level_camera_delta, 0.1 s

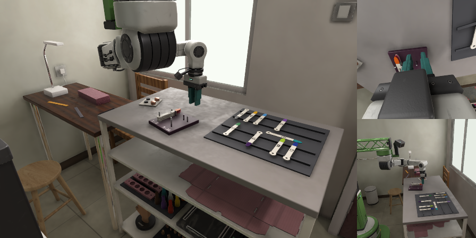R 68 379 959, -1 100 0, 70 0 -72, 24. Base. Camera 1321, -1 44 90, 100 1 0

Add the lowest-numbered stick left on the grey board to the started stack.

R558500499500497499500 B500500500
